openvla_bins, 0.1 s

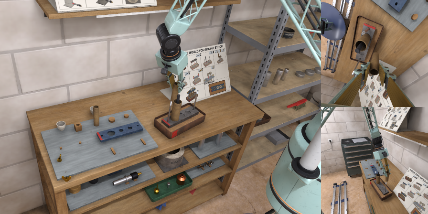R 79 -105 1423, 14 52 84, -80 -44 41, 33. Camera 947, 11 -80 -59

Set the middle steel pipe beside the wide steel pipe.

137 136 117 127 136 134 0
